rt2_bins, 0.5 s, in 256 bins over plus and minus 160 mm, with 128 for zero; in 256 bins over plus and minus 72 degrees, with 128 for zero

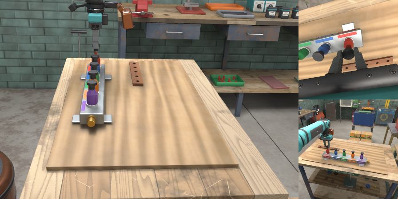R 654 62 154, 0 0 -100, -7 100 0, 28. Camera 788 -1309 525, 5 92 -40, 100 -4 5

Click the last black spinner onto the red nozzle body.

0 128 129 127 128 128 128 215
